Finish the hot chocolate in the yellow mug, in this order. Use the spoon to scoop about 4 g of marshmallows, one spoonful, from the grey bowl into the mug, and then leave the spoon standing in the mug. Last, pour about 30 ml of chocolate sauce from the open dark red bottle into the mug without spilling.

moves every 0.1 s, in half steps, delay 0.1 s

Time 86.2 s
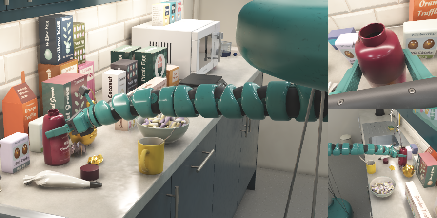C517 R418633636410539518518498598072e528598606

hold
hold
hold
hold
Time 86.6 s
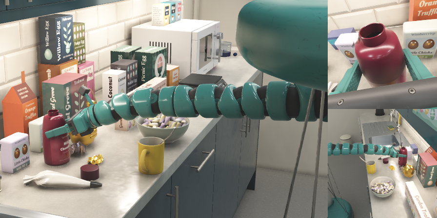C517 R418633636410539518518498598072e528598606

hold
hold
hold
hold
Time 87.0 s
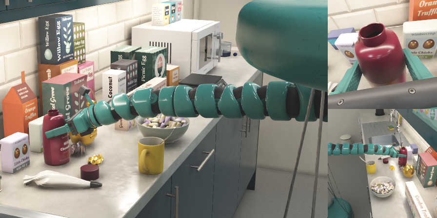C517 R418633636410539518518498598072e528598606

hold
hold
hold
hold
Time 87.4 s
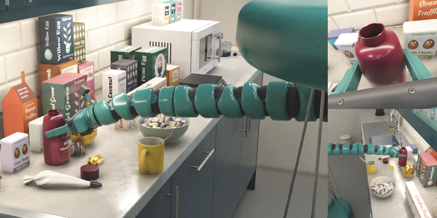C517 R418633636410539518518498598072e528598606

hold
hold
hold
hold
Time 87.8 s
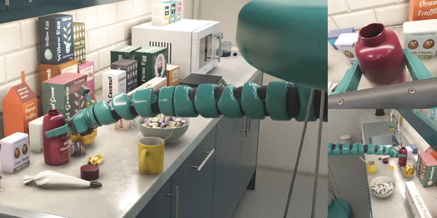C517 R418633636410539518518498598072e528598606

hold
hold
hold
hold
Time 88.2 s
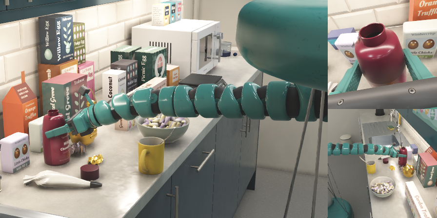C517 R418633636410539518518498598072e528598606

hold
hold
hold
hold
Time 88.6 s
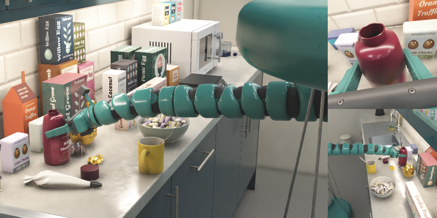C517 R418633636410539518518498598072e528598606

hold
hold
hold
hold
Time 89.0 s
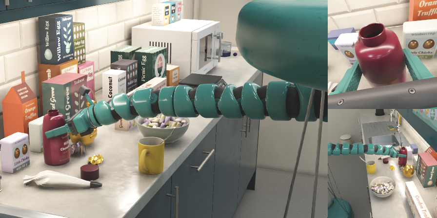C517 R418633636410539518518498598072e528598606

hold
hold
hold
hold
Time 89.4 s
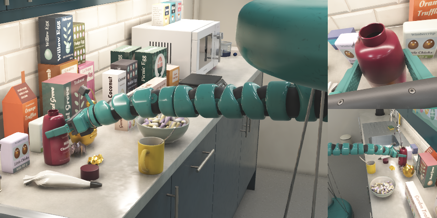C517 R418633636410539518518498598072e528598606

hold
hold
hold
hold
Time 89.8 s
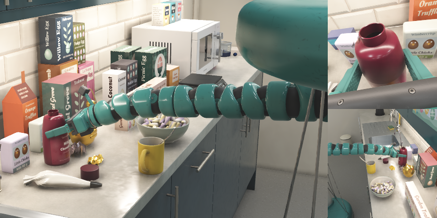C517 R418633636410539518518498598072e528598606

hold
hold
hold
hold
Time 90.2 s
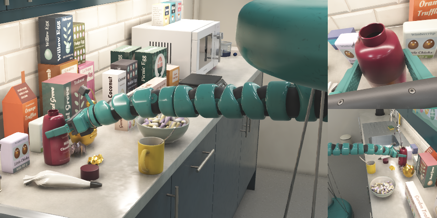C517 R418633636410539518518498598072e528598606

hold
hold
hold
hold
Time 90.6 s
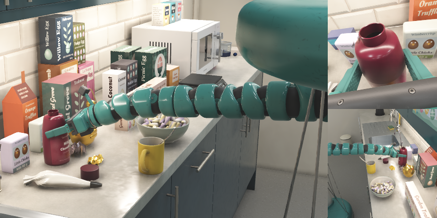C517 R418633636410539518518498598072e528598606

hold
hold
hold
hold
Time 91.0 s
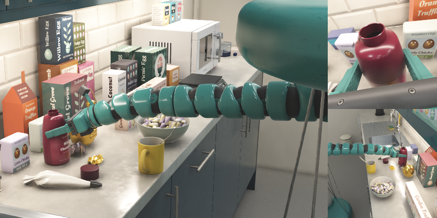C517 R418633636410539518518498598072e528598606

hold
hold
hold
hold
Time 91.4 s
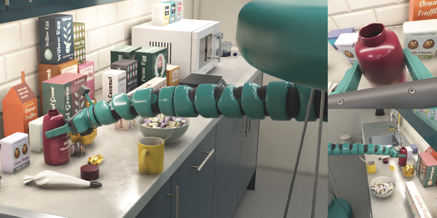C517 R418633636410539518518498598072e528598606

hold
hold
hold
hold
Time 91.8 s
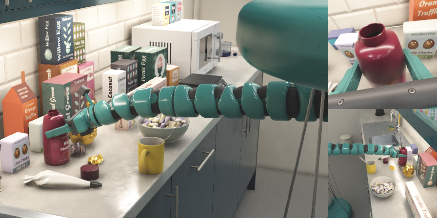C517 R418633636410539518518498598072e528598606

hold
hold
hold
hold
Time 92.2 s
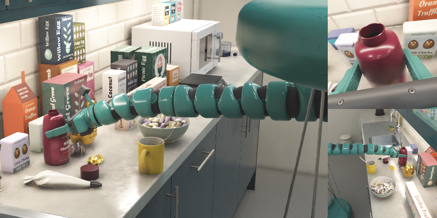C517 R418633636410539518518498598072e528598606

hold
hold
hold
hold
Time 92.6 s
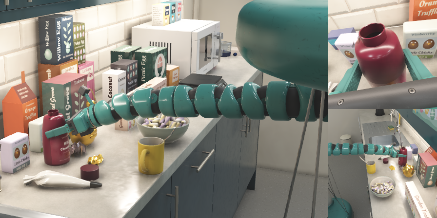C517 R418633636410539518518498598072e528598606

hold
hold
hold
hold
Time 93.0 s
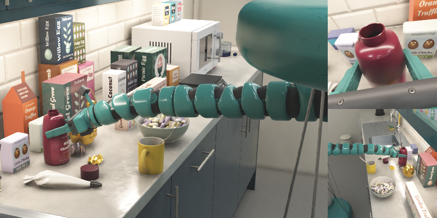C517 R418633636410539518518498598072e528598606

hold
hold
hold
hold
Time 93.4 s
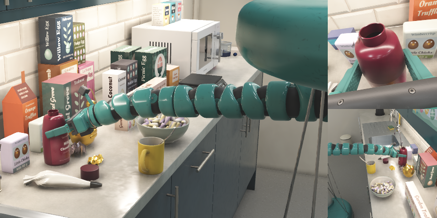C517 R418633636410539518518498598072e528598606

hold
hold
hold
hold
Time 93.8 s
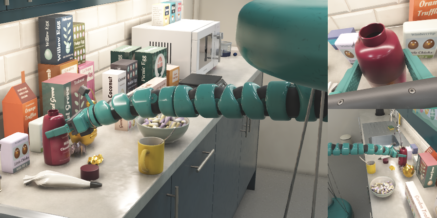C517 R418633636410539518518498598072e528598606

hold
hold
hold
hold
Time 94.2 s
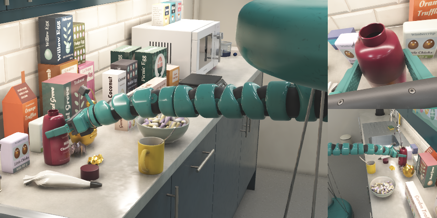C517 R418633636410539518518498598072e528598606

hold
hold
hold
hold
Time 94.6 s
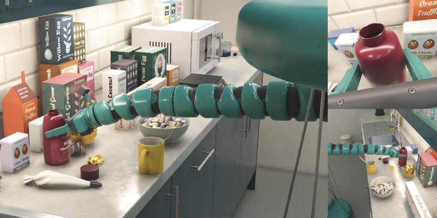C517 R418633636410539518518498598072e528598606

hold
hold
hold
hold
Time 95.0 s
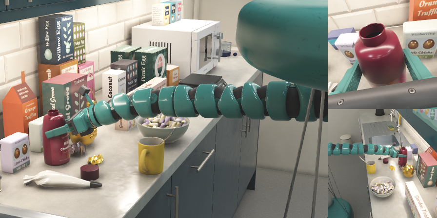C517 R418633636410539518518498598072e528598606

hold
hold
hold
hold
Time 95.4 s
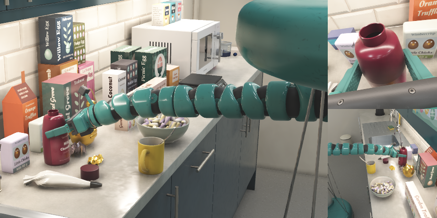C517 R418633636410539518518498598072e528598606

hold
hold
hold
hold
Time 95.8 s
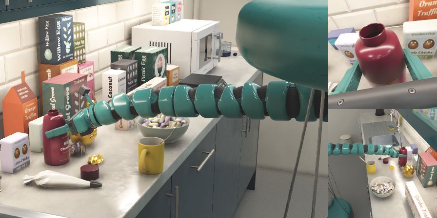C517 R418633636410539518518498598072e528598606

hold
hold
hold
hold
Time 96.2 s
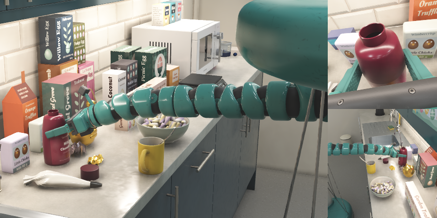C517 R418633636410539518518498598072e528598606

hold
hold
hold
hold
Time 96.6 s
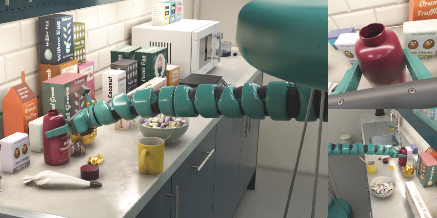C517 R418633636410539518518498598072e528598606

hold
R498484495496500500500
R498466495493502501500
R505446496e502496483
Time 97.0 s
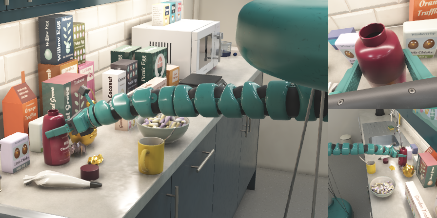C517 R417631636410539517519500598072e527595606

R515442494e510508478
R520430497e514502483
R527412497e518492487
R538406498504498500500e523488495
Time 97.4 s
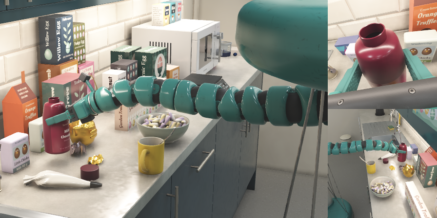C517 R420619635410540517519501598072e530595602

R553414504512496502500e538502502
R563432509519496503500e545522513
R573454513524494502500e554544534
R579476514529492502500e567558548
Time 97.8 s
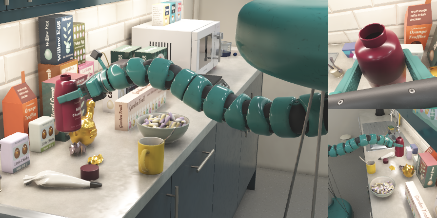C517 R432603637410538519517492598072e540599605

R585492515531490501500
R593498517536490501500
R600498518538490501500
R601500519538488501500
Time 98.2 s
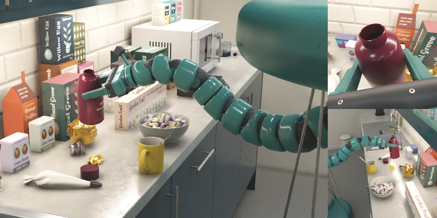C517 R451601640409533523512468594072e558610617

R600502518537488500500
R598508517538488498500
R592516511539490499500
R581528506539490499500
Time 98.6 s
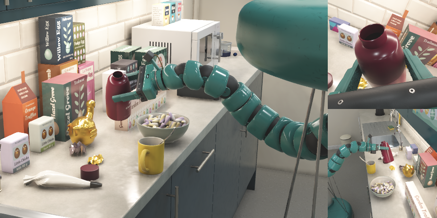C517 R471602644407528524505444583072e579616629

R569542494536490497500e582542517
R555548487536492497500e569548503
R546556482536494497500e563548493
R540554481536494497500e551552487
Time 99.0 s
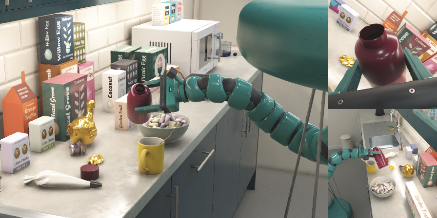C517 R485611643406523526499424565072e595625630

R532546488537496500500e543544487
R516524495538496501500e527534488
R504510497538498502500e510530485
R500500500533500502500e506520489
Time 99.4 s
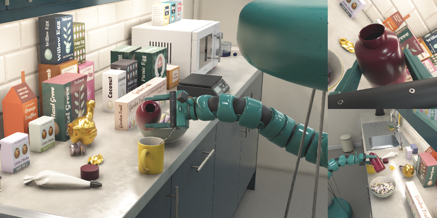C517 R491619641406515529497408539072e601633627

R499502497526500503500
R501502498518500501500
R500500500511500501500
hold
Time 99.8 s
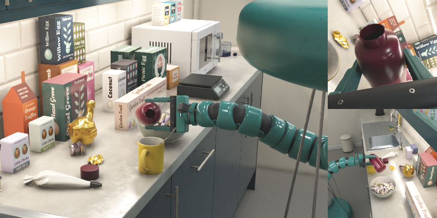C517 R491619641405510531498404526072e602635626

hold
hold
R501498498503500499500
hold
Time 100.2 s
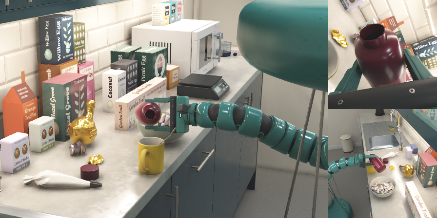C517 R490619641405510531498403526072e602635626

hold
R499496497511500501500
R500496496520500502500e500514491
R500496496521500503500
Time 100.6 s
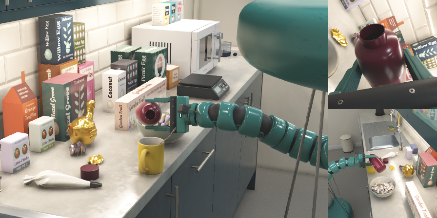C517 R491619641405508531498402521072e602636626

R499498497520500502500e499520490
R499498497518500501500
R500498496515500501500
R500498496515500501500
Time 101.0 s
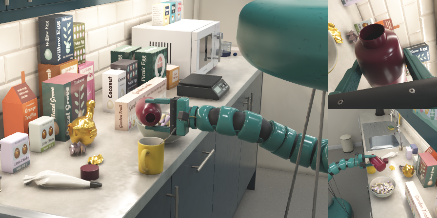C517 R491619641405503532499400508072e603638624

R500500496513500500500
R500500496511500501500
R500498496508500502500
R500498496506500501500
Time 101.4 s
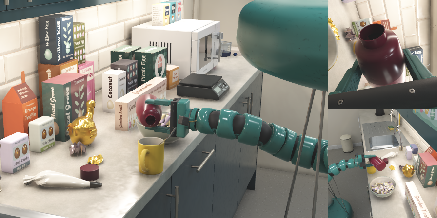C517 R491619641405500532500400499072e603640624

hold
hold
R499498497
hold
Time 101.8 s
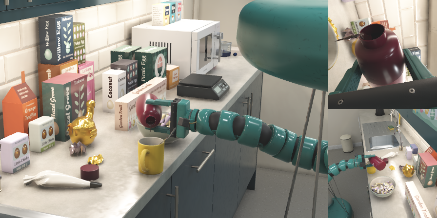C517 R491619641405499532500400497072e603640624

hold
hold
hold
hold
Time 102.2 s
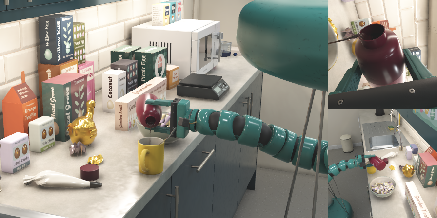C517 R491619641405499532500400498072e603640624

hold
hold
hold
hold
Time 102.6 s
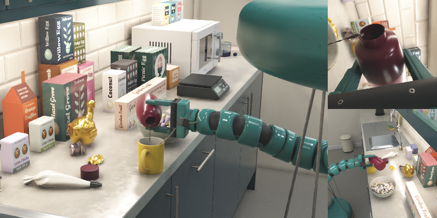C517 R491619641405499532500400498072e603640624

hold
hold
hold
hold
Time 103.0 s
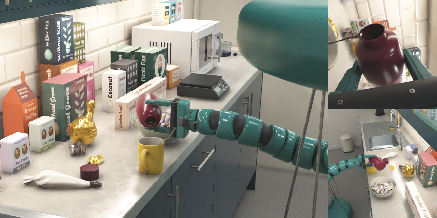C517 R491619641405499532500400498072e603640624

hold
hold
hold
hold
